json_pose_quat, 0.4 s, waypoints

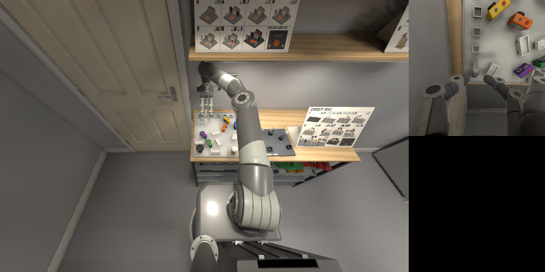R 789 134 148, -6 0 -100, -100 0 6, 30, tips 0 -28 176, 30 122 159, 0 25 178, -30 123 159. Base. Camera 10 156 896, 55 -1 -84, -1 -100 0
{"arm": {"position": [0.789, 0.134, 0.148], "rotation": [0.020, 0.707, -0.707, -0.019], "gripper": 0.030, "thumb": [0.000, -0.028, 0.176], "index": [0.030, 0.122, 0.159], "middle": [0.000, 0.025, 0.178], "ring": [-0.030, 0.123, 0.159]}, "base": [0.000, 0.000, 0.000]}

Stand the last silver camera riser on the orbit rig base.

{"arm": {"position": [0.789, 0.135, 0.108], "rotation": [0.020, 0.704, -0.710, -0.019], "thumb": [0.000, -0.027, 0.176], "index": [0.030, 0.125, 0.157], "ring": [-0.030, 0.125, 0.156]}}
